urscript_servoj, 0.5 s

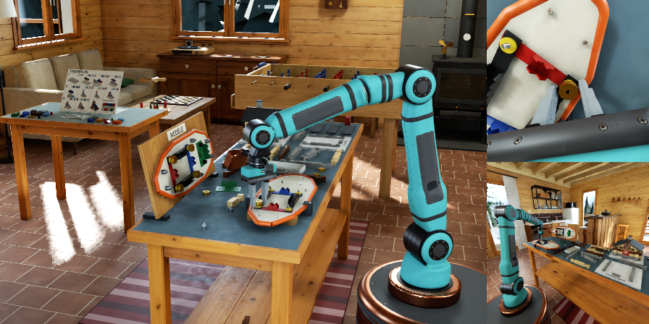R joints -9 7 103 0 71 71, 702 97 62, 0 0 -100, 89 46 0, 34. Base. Camera 965 1904 735, -11 -95 -28, -99 12 0
servoj([-0.1501, 0.1150, 1.7893, 0.0012, 1.2374, 1.2400])
rq_move(176)
set_base([0.000, 0.000, 0.0000])

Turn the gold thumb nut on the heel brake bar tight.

servoj([-0.1505, 0.1136, 1.7921, 0.0000, 1.2314, -0.0427])
set_base([0.000, 0.000, -0.0001])
